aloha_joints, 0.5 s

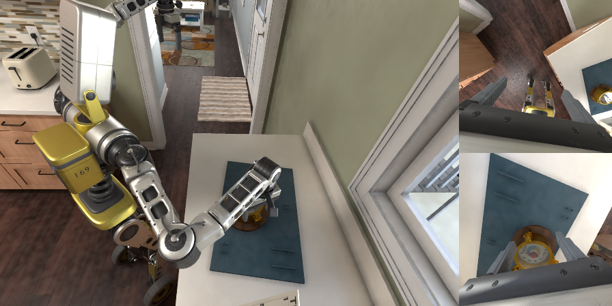R joints 97 108 -84 105 -89 102 109, 260 -544 162, 0 0 -100, -93 37 0, 80. L joints 141 6 -133 36 -34 115 -158, 487 154 465, 0 0 -100, 0 -100 0, 110. Torso joints 461. Base. Camera -151 -737 846, 56 45 -69, 67 -74 6
[2.469, 0.106, -2.322, 0.626, -0.598, 2.000, -2.757, 1.00, 1.699, 1.879, -1.475, 1.835, -1.553, 1.786, 1.907, 0.72, 0.461, 0.000, 0.000, 0.000]

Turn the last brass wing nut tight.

[2.462, 0.115, -2.289, 0.632, -0.626, 2.002, -2.746, 1.00, 1.465, 2.134, -1.274, 1.884, -1.451, 1.751, 1.863, 0.72, 0.462, 0.000, 0.000, 0.000]
